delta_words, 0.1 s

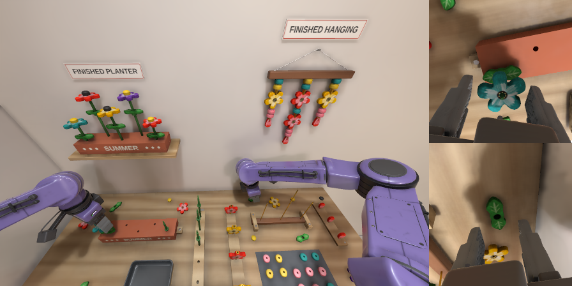R 186 593 385, 32 94 14, -9 -12 99, 42. L -403 530 229, 0 100 0, 94 0 -34, 64. Base. Camera 641, 0 60 80, 100 0 0

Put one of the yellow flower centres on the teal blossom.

L right 1 up 16 near 1 tipaway 0 B500500500
